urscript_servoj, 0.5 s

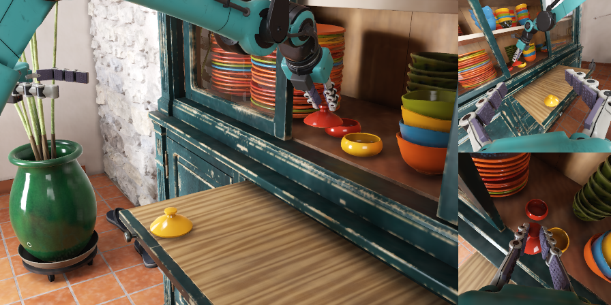R joints -15 37 107 14 44 162, 806 72 220, 65 34 -67, 46 -89 0, 23. L joints 66 -4 145 86 105 88, 336 254 274, 77 -63 -7, -64 -77 -1, 116. Torso joints 87. Camera 130 -671 457, 48 81 -34, 86 -51 0
servoj([-0.2617, 0.6530, 1.8721, 0.2357, 0.7626, 2.8226]) # right
rq_move(204) # right
servoj([1.1463, -0.0742, 2.5383, 1.4984, 1.8340, 1.5396]) # left
rq_move(0) # left
set_torso([0.087])

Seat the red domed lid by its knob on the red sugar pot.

servoj([-0.2641, 0.6668, 1.8618, 0.2233, 0.7578, 2.8363]) # right
rq_move(255) # right
servoj([1.1458, -0.0725, 2.5396, 1.4990, 1.8344, 1.5399]) # left
